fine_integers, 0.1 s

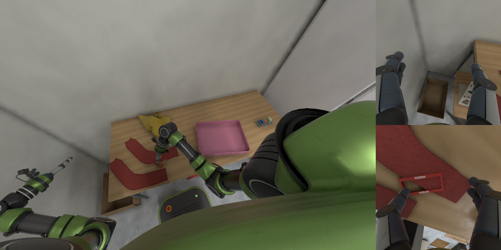R 422 2 48, 9 -2 -100, 53 -84 6, 116, tips 0 -67 146, 12 66 146, -12 66 146. L 519 549 171, 85 8 -51, 8 -100 -2, 126, tips 0 75 145, 12 -74 147, -12 -74 147. Base. Camera 98 -24 821, 51 -21 -84, -37 -93 0
42234,163,4766,29740,8633,1342,11567,0,-6676,14562,1152,6580,14647,-1151,6620,14634,51873,54928,17114,-26800,-915,-15193,12610,0,7519,14543,1151,-7409,14653,-1152,-7409,14653,0,0,0

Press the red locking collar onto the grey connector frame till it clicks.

40868,3295,3701,29987,9132,207,11559,0,-6613,14559,1151,6581,14712,-1152,6529,14694,51871,54899,17131,-26801,-907,-15195,12610,0,7520,14542,1152,-7410,14652,-1152,-7410,14652,2,-3,3
